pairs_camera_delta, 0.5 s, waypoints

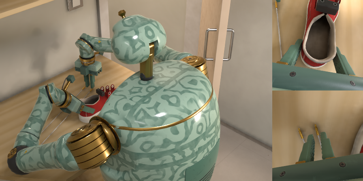R -209 -27 1797, 1 82 57, 91 22 -34, 15. L -205 66 1626, 55 25 80, 69 41 -60, 64. Base. Camera 1041, -1 -82 -57

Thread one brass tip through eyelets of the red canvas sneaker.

R: position x=-1 y=+5 z=+1 rotation rx=-0.4 ry=-0.2 rz=+0.2 | L: position x=-1 y=+0 z=+0 rotation rx=-0.1 ry=-0.7 rz=-0.5 grip=-10 | base forward=+0 left=+0 turn_left=+0.0
